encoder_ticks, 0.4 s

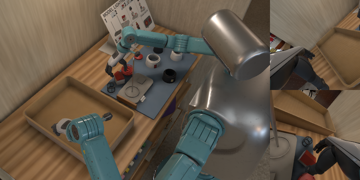R joints 73 14 -53 71 59 -82 -10, 594 -63 79, -12 -17 -98, 58 79 -21, 59, tips 15 10 124, 21 84 125, 4 84 126. L joints 11 82 24 121 78 -83 28, 443 422 247, 0 0 -100, -100 0 0, 96, tips 15 12 123, 21 -106 124, 4 -106 125. Torso joints 252. Base. Camera 85 647 975, 32 -56 -77, -84 -53 4
2877,2206,1444,2856,2716,1118,1929,59,15,10,124,21,84,125,4,84,126,2177,2978,2317,3426,2934,1103,2363,96,15,12,123,21,-106,124,4,-106,125,252,0,0,2048

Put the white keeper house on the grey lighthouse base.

2853,2205,1438,2845,2703,1146,1918,59,15,9,124,21,84,125,4,84,126,2177,2978,2317,3426,2934,1103,2363,96,15,12,123,21,-106,124,4,-106,125,252,0,0,2048
